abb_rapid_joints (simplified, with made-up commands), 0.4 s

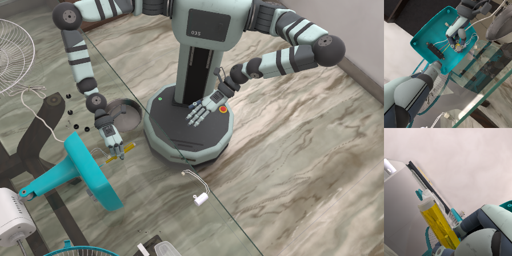R joints 103 56 32 100 -29 5 -90, 577 -220 58, 48 31 -82, 67 48 57, 0, tips 14 35 103, 15 42 104, 5 39 51, -9 36 47. L joints 120 33 44 144 15 49 -50, 386 35 101, 23 -18 -96, -74 60 -29, 24, tips 47 -87 62, 23 -122 80, 4 -126 89, -15 -121 82. Torso joints 638. Camera 1059 -28 1133, -51 3 -86, -13 99 11
T_ROB_R: MoveAbsJ [102.6,56.2,32.3,99.8,-29.3,5.0,-89.7], v10, fine, tool0;
T_ROB_R: g_MoveTo 0.0;
T_ROB_R: Set_thumb [14.0,35.4,102.8];
T_ROB_R: Set_index [14.6,42.0,103.7];
T_ROB_R: Set_middle [5.4,38.9,51.3];
T_ROB_R: Set_ring [-8.7,35.8,47.0];
T_ROB_L: MoveAbsJ [120.5,33.0,44.1,144.0,15.0,48.8,-49.8], v10, fine, tool0;
T_ROB_L: g_MoveTo 24.5;
T_ROB_L: Set_thumb [46.9,-87.0,62.1];
T_ROB_L: Set_index [22.7,-121.9,80.0];
T_ROB_L: Set_middle [3.8,-126.1,89.2];
T_ROB_L: Set_ring [-14.9,-121.3,82.1];
Set_torso [637.8];

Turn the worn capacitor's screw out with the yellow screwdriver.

T_ROB_R: MoveAbsJ [115.9,48.9,28.8,99.8,-4.6,2.6,-79.5], v150, fine, tool0;
T_ROB_R: Set_thumb [16.7,65.3,84.9];
T_ROB_R: Set_index [19.7,17.0,87.7];
T_ROB_R: Set_middle [5.4,37.8,52.3];
T_ROB_R: Set_ring [-8.6,35.8,46.9];
T_ROB_L: MoveAbsJ [120.5,32.9,44.1,143.8,15.1,48.6,-49.7], v10, fine, tool0;
T_ROB_L: Set_thumb [47.0,-86.9,62.7];
T_ROB_L: Set_index [22.7,-122.1,80.0];
T_ROB_L: Set_middle [3.8,-128.7,85.6];
T_ROB_L: Set_ring [-14.9,-121.4,82.1];
